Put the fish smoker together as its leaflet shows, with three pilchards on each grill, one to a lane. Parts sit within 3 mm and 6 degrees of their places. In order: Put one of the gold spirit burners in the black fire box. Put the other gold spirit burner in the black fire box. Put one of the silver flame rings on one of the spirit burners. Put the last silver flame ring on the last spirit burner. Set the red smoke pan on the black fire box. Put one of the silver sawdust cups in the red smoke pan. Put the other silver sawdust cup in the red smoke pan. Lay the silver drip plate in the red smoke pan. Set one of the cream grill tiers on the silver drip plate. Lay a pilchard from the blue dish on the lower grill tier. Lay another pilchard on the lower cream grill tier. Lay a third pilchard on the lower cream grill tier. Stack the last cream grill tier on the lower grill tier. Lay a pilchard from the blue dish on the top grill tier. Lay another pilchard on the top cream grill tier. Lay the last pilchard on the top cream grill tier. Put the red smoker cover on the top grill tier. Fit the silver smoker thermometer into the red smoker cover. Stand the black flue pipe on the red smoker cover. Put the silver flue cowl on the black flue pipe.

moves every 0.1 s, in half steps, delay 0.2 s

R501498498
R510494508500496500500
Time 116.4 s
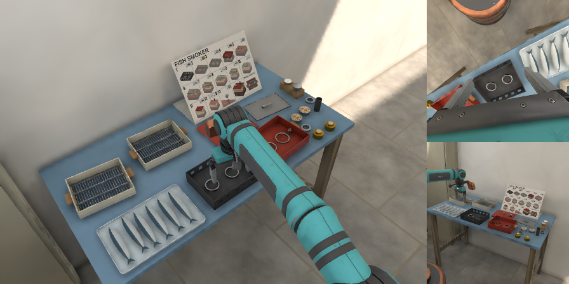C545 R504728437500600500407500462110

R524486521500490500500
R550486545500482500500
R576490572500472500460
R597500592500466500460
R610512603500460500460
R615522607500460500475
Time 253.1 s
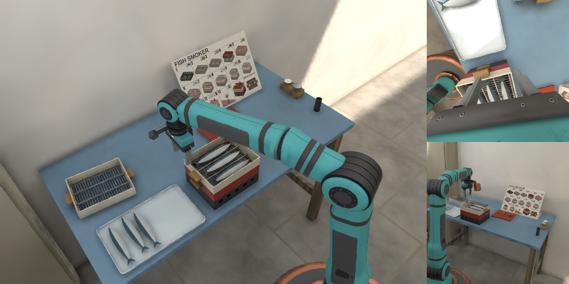C545 R459735464501600500443500582070

R350528497
R352528498501504503500
R350530497500504500500
R350532497500504500500
R350536497500504500500
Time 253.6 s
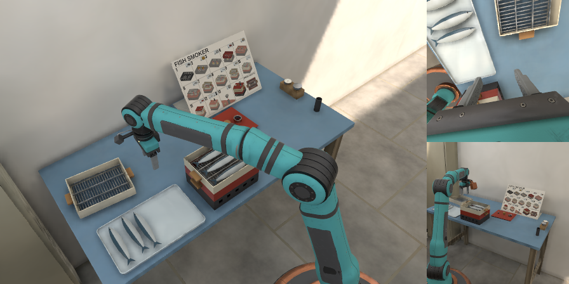C545 R433739464500600500445500584070

R352538498499504502500
R354540499499506502500
R360544499
R367548499
R384550497499504502500
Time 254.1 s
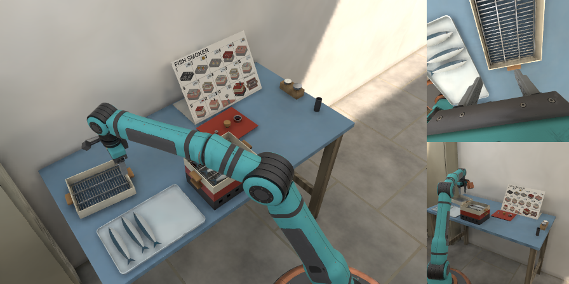C545 R402747464501600500448500585070

R407548499
R437540499
R462528499
R484516498
hold
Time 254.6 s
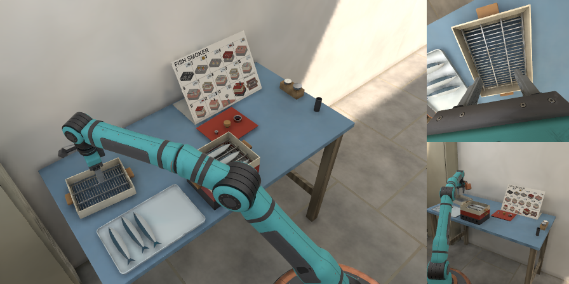C545 R381756464500600500450500587070

hold
hold
hold
R494486494
R485478488
R469482478502502501500
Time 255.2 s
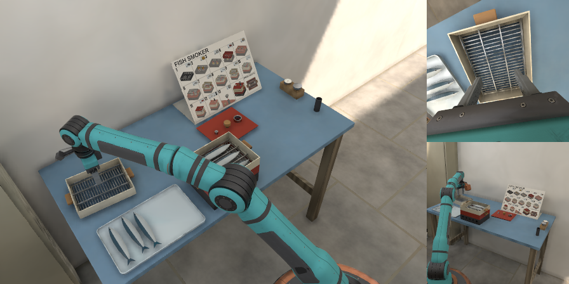C545 R378759464500600500450500587070

R463492474
R468506478
R478512486
R490508492500500500500
hold
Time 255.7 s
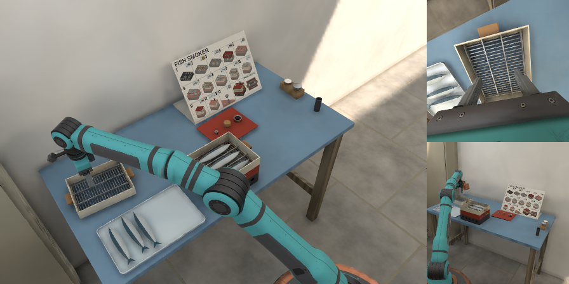C545 R373757461500600501451500587070

hold
hold
hold
R499492497
R494488494
R487490489
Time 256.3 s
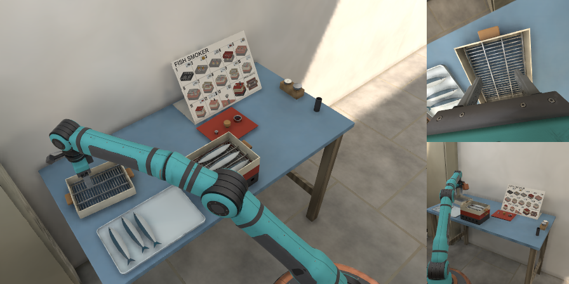C545 R372759460500600501451500587070

R482494485
R485500488
R490502492
hold
R499500497
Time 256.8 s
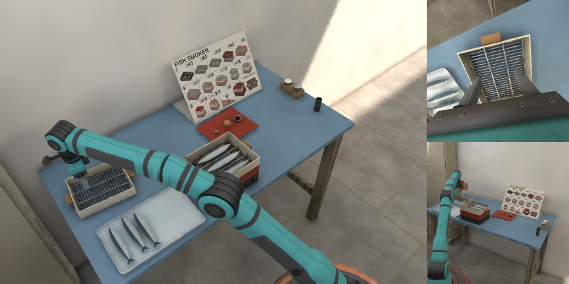C545 R369758458500600501451500587070

hold
hold
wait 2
R511488504
R522480510
R539476520498498499500
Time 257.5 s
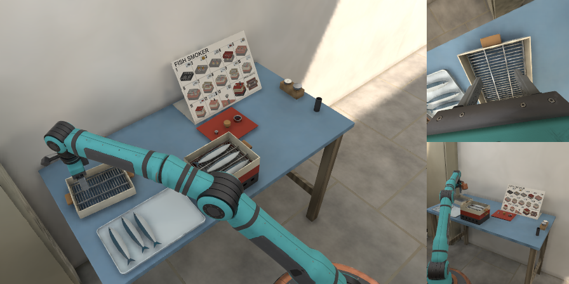C545 R368759458500600501451500587070

R554478528
R558492529
R550506526
R536512517
R523512513
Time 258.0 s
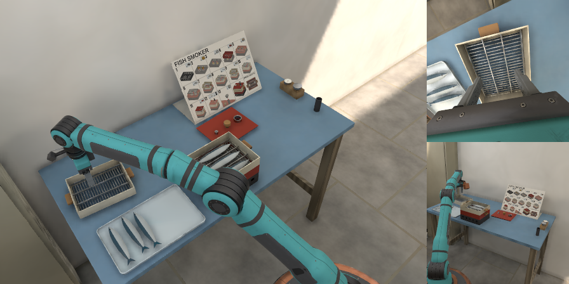C545 R374756462500600500450500587070

R513508505
hold
hold
hold
R492486493
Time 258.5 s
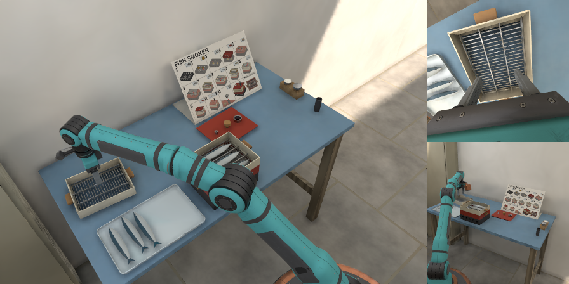C545 R379759464501600500450501587070

R483478488501500503500
R468480478
R461492473
R464504476
R476514485500502500500
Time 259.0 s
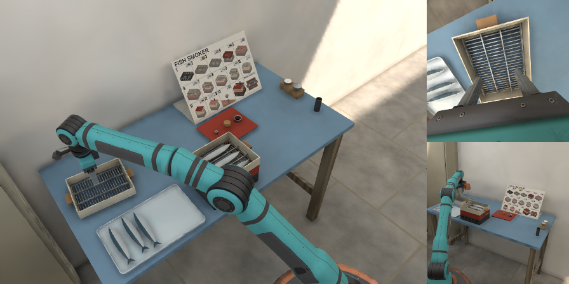C545 R376757462500600500450500587070

hold
R498504495
hold
hold
hold
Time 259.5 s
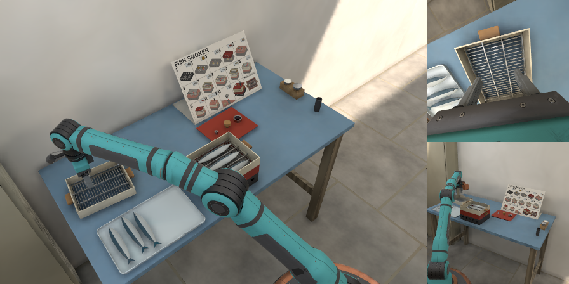C545 R372758460500600500451500587070

hold
R499490497
R492486493
R483488488
R478494484
R480500484500498500500
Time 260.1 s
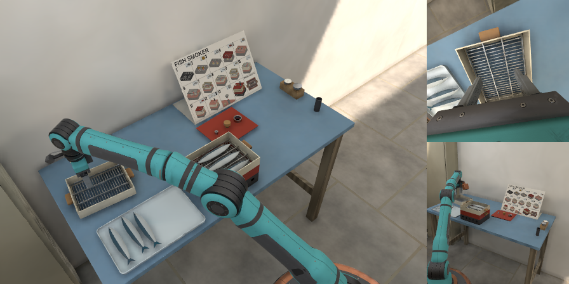C545 R371758460500600500451500587070

R487504489
hold
hold
hold
hold
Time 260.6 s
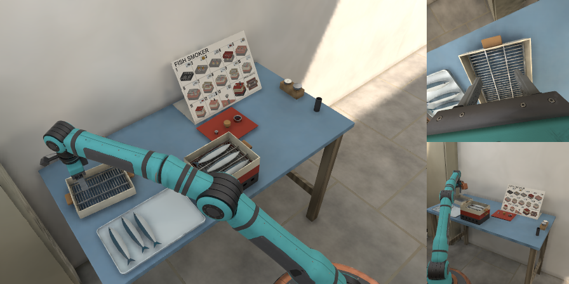C545 R367759458500600500450500587070

R511488504
R521482512
R541476523
R557478531
R561490532
R556504528
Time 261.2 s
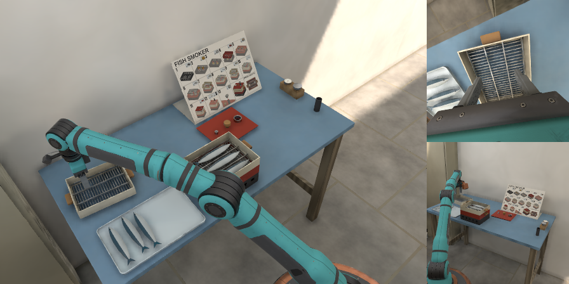C545 R370757460500600500450500587070

R539514520
R525516513
hold
hold
hold
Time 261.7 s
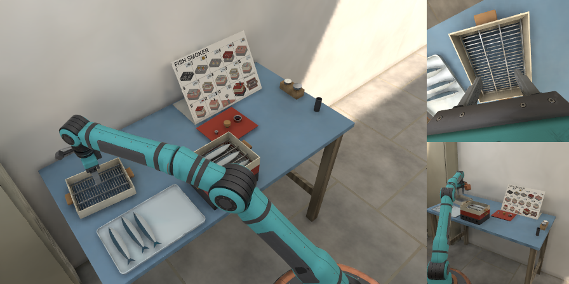C545 R378758464500600500450500587070

hold
R503512499500502500500
R503528497
R501556496
R501576498
R501586498
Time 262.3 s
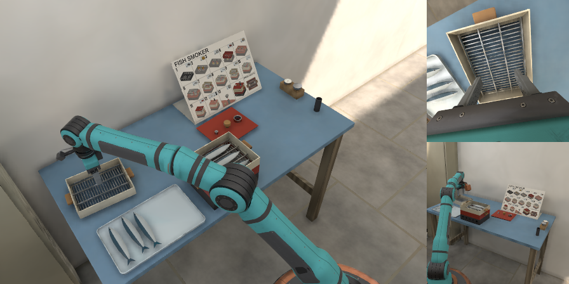C545 R379760464500600500451500587070

R503584499
R503566499
R504544499
R503524499
hold
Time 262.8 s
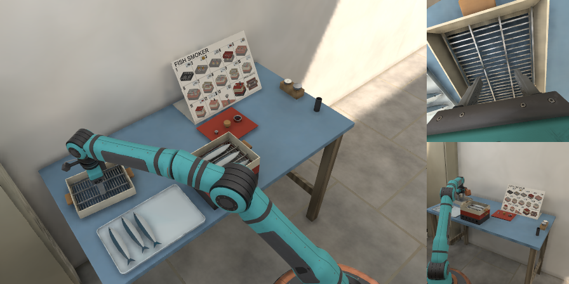C545 R379774464500600500451500587070

hold
R503496499500500500460
R503496499500500500460
R503496499500500500460
R503496499500500500490
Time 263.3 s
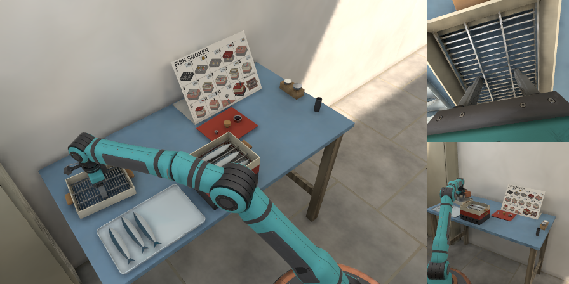C545 R379779464500600500451500587060

R503496499500500500490
R503496499500500500490
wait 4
R504474499
R510448501
R525410501500498500500
R546380502500496500500
R571368504
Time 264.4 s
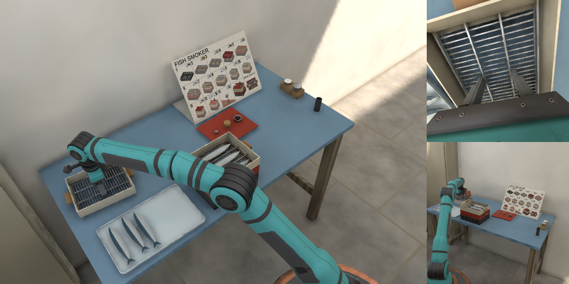C545 R379777464500600500451500587057

R592370505500496500500
R610380507499496502500
R622394510499496502500
R632404511500496500500
R639414509500494500500
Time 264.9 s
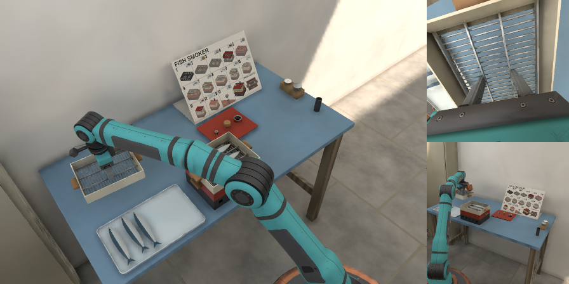C545 R393754465500600500448500586057

R643422509
R647430510500496500500
R649436511500496500500
R651442511501496498500
R654448510501496498500
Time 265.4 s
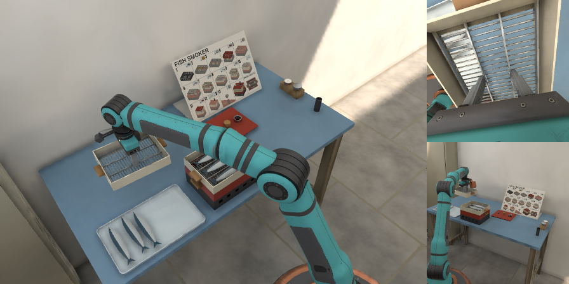C545 R419739467499600500446500584057

R655452511501496498500
R655458511500496500500
R657464512500496500500
R657470512500496500500
R660478510501496498500
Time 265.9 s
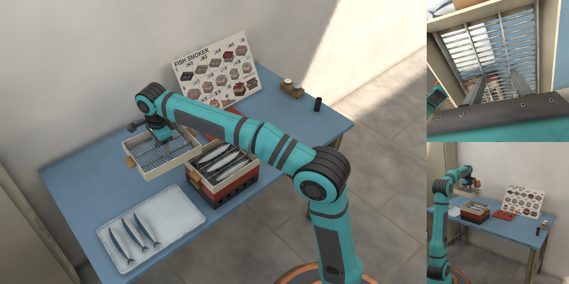C545 R447731469500600500443500582057

R660486510501496498500
R660496510501494498500
R655512513
R645528511500496500500
R618544508
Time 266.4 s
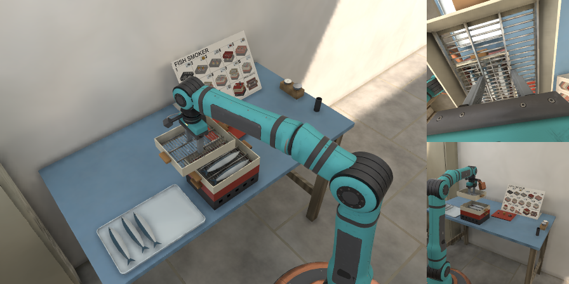C545 R477729471500600499441501581057

R589552506500498500500
R556548503
R533536503501498498500
R517520500
hold
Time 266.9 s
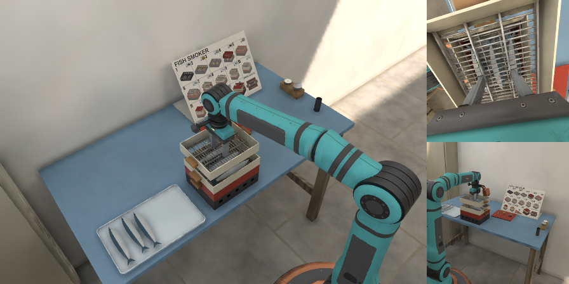C545 R496737473500600499439501580057

hold
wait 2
R501504498502500501500
R500512500
R501522498
R500528500
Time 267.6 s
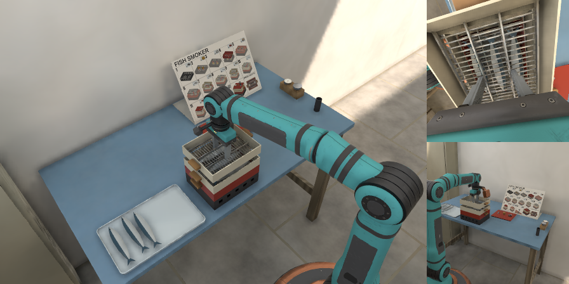C545 R497740473500600500439501579057

R503526499
R503520499
hold
hold
hold
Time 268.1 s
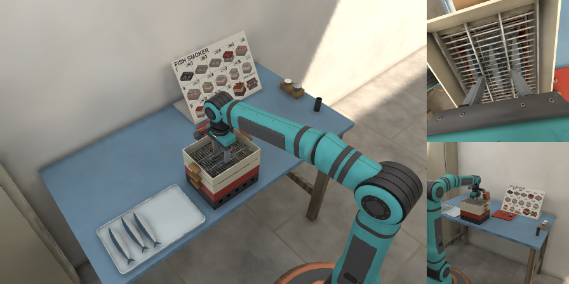C545 R497745473500600500439500579057

hold
R503500499500500500511
hold
hold
hold
R501498498
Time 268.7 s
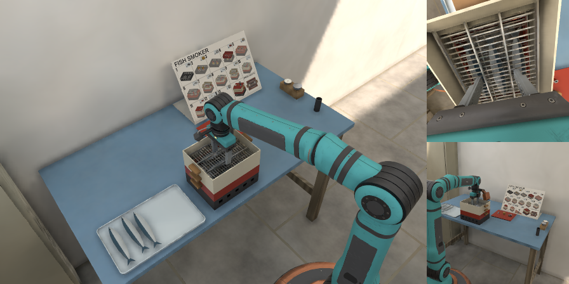C545 R497746473500600500439500579068

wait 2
R501478498499498502500
R499456497499494502500
R489426490499484502500
R476408479499472504500
R452408462499462504500
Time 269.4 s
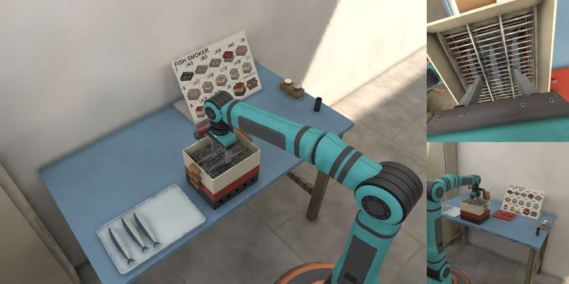C545 R497743473500600500438500578068

R432422446498454506500
R415444434498450506500
R405466426498450506470
R401482420498450506500
R399496419498450506500
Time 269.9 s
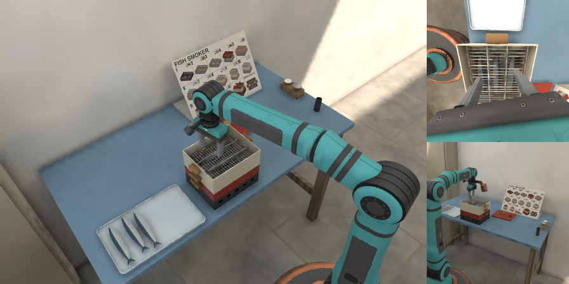C545 R488729466498600499422499563068

R399508419497448508500
R399518421497448508500
R400524422497448508500
R400530422499450508500
R402540423499450508500
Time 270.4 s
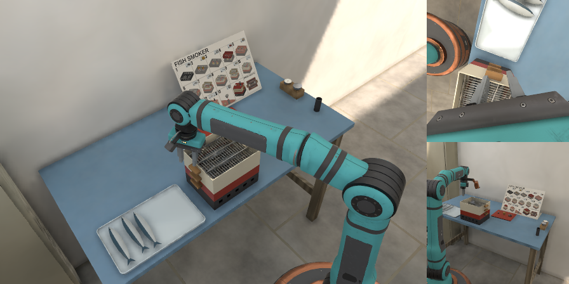C545 R466729451495600496405496530038

R404546423499450508500
R407554427499450508500
R410560430499450508500
R414568433500450511500
R419574435500448511500
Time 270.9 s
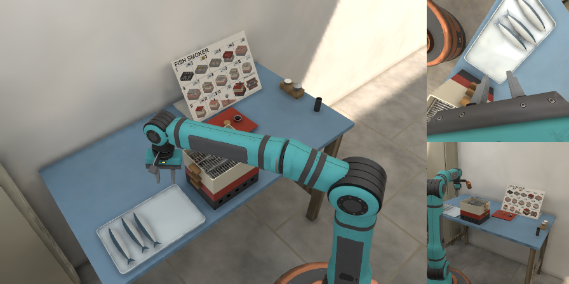C545 R448737437493600494400492498038

R426584440500448511500
R432590446500450511500
R442598454503452510500
R454600462503454510500
R468594471503458510500
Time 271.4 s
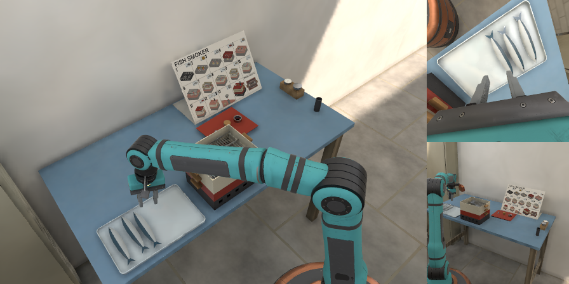C545 R433752425489599491407487465038

R480582480501464509500
R491560490500474506500
R498540495501484504500
hold
hold
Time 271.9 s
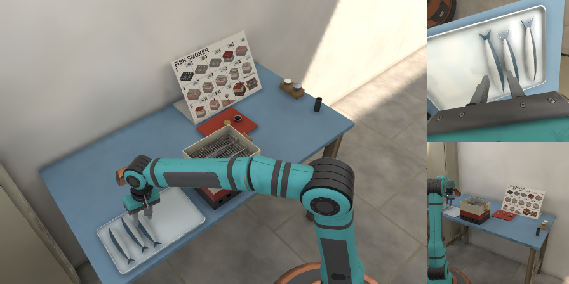C545 R427769421487599490420483443038

R501500498
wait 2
R502508501
R502518501
R502532501
R503542499
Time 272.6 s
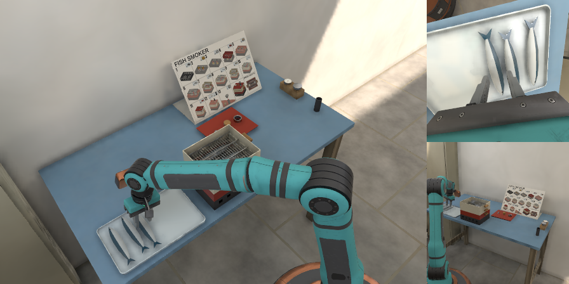C545 R426771421486598490421483441038

R503538499
R503528499
hold
R503506499
hold
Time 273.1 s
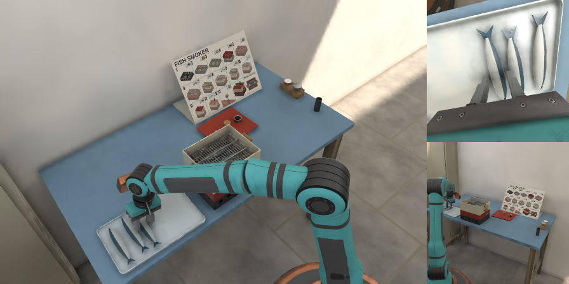C545 R426778421486598489421483441038

R502498501500500500497
R502498501500500500496
R502496501500500500497
hold
R503496499502500501497
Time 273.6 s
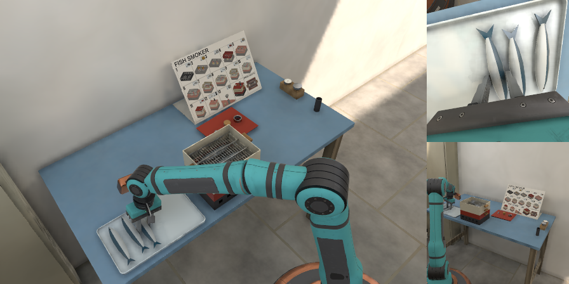C545 R426779421486598489421483441034

hold
hold
R503498499500500500500
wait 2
R503476499
R503452499500504500500
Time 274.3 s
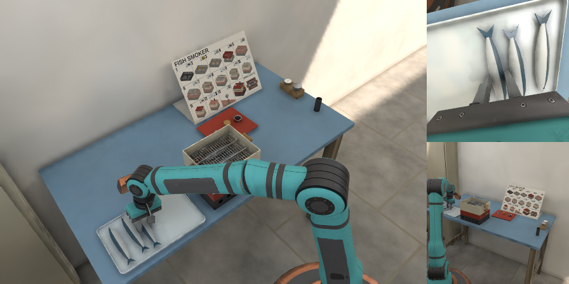C545 R427779421486599490421483441030

R504416501499514497500
R508388503498526495500
R514370514498536493500
R526366522499544491500
R538370537499548491500
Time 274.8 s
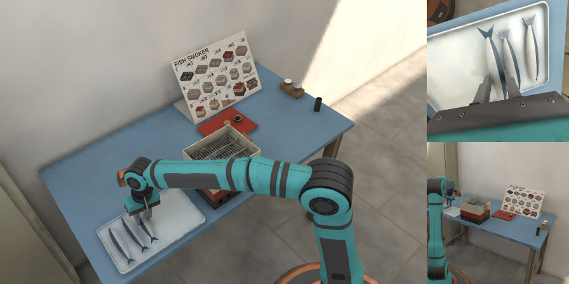C545 R427768421487599490416484448030

R551378548497550490500
R562386558496552492500
R569396567499552491500
R577406576499552491500
R582414580499550491500
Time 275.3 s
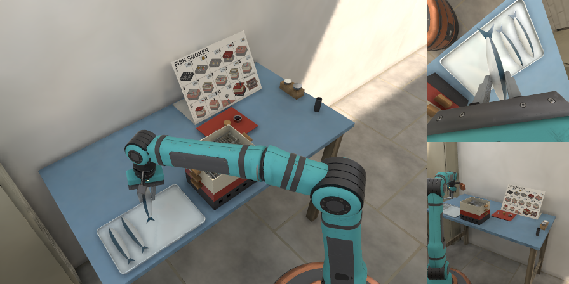C545 R435745429490599492404488476030

R586422586499550491500
R589430589501550492500
R591438590501550492500
R595444591501550492500
R596452594501552492500
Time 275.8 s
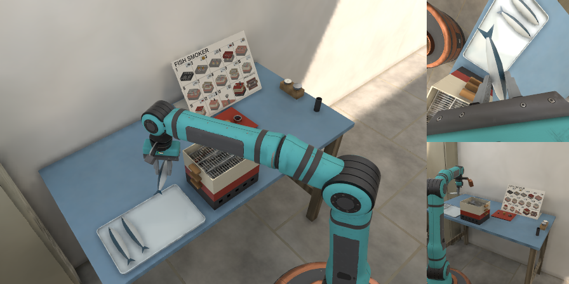C545 R450730445493600494401493510030

R598460599501552492500
R598468599502552494500
R600476600502550494500
R602488600502550494500
R600502600503550492500
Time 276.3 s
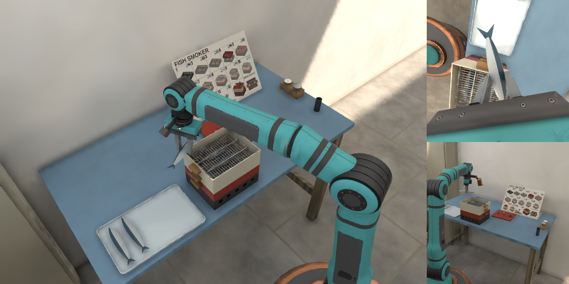C545 R467722462496600496409498542030

R595520596503550492500
R586538586505548493500
R569552567504542495500
R551558548504536495500
R532550529503526497500
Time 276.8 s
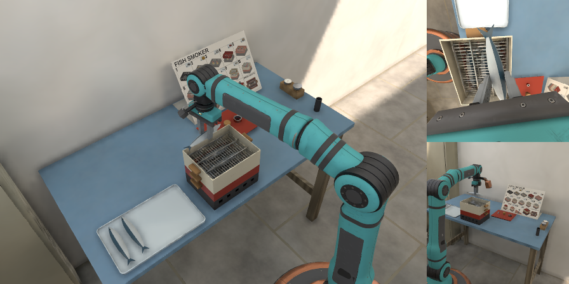C545 R485724480498600498427500569030

R518538515501518498500
hold
R504508501500504500500
hold
hold
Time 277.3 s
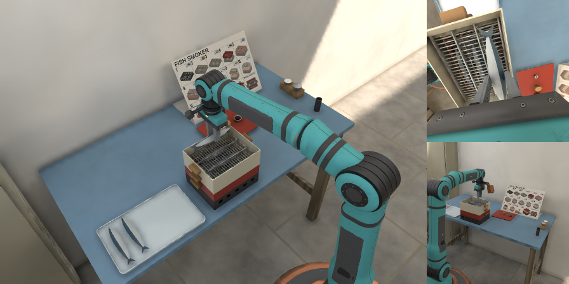C545 R490732485500600499439500579030

hold
R503512499500498500500
R503528499502496501500
R503548499
R503560499502496501500
R503554499
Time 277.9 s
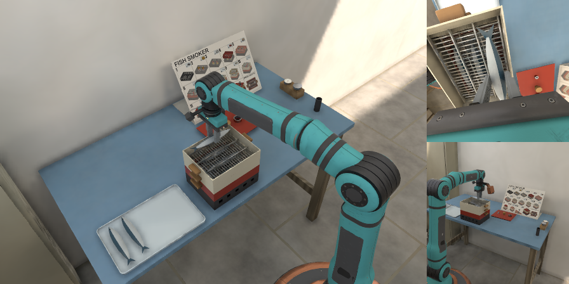C545 R490735485500600500438500578030

R503540499500498500500
R503522499
hold
hold
hold
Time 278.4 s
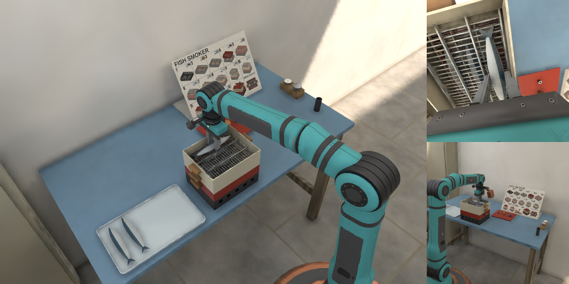C545 R490744485500600500437500577030

hold
R503496499500500500505
hold
hold
hold
hold
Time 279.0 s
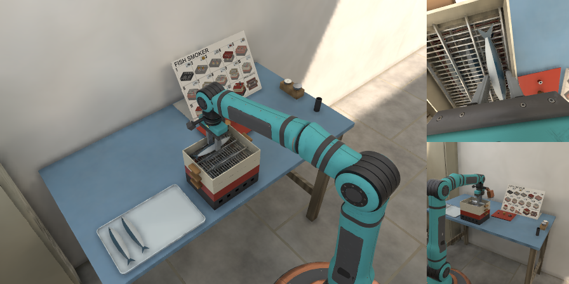C545 R490744485500600500437500577035

hold
R503478499
R501452498
R501414498
R498386495500496500500
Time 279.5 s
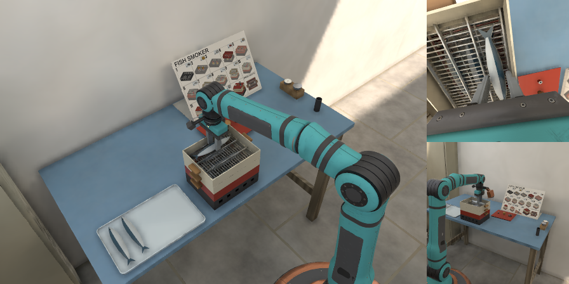C545 R490743485500600500437500577035

R485380482500488500500
R466392464500476500503
R442426441500464500500
R421458423500456500500
R409490410500450500500
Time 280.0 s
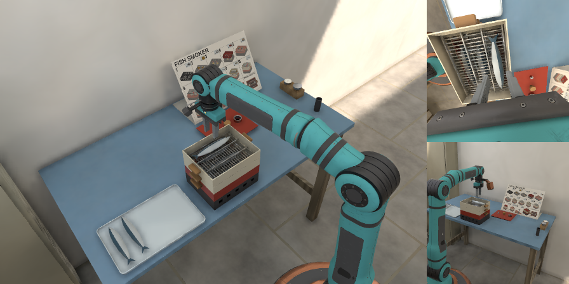C545 R487724483500600500432500573038

R403510404500448500500
R403524404499448502500
R403530404499448502500
R405536404497448501500
R407540405497448501500
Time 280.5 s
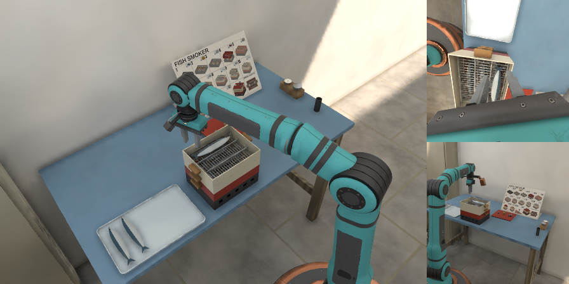C545 R470723466500600501412500548038

R406546407499448502500
R408550408499448502500
R410552408499448502500
R410556408499448502500
R411560411500448500500
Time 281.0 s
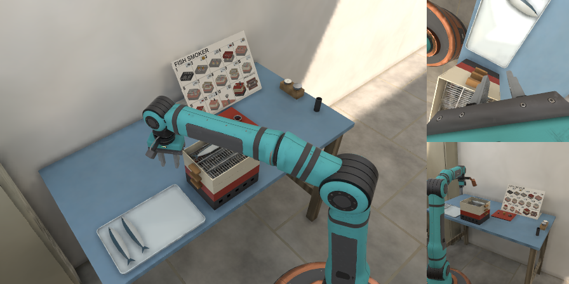C545 R451732449500600500401500515038

R412564413500450500500
R414566414500450500500
R415572417499450502500
R419576418499448502500
R424584422497448501500
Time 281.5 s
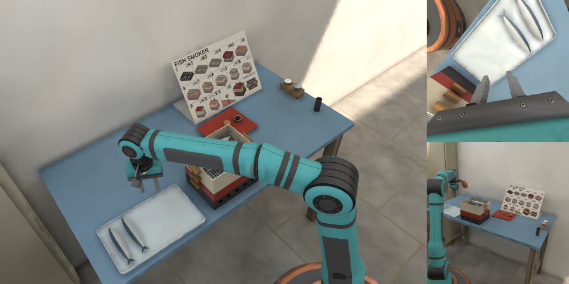C545 R434744433501600501402501482038

R430588428497450501500
R437592437499452502500
R454588452499458502500
R466580464499464502500
R482560479499474502500
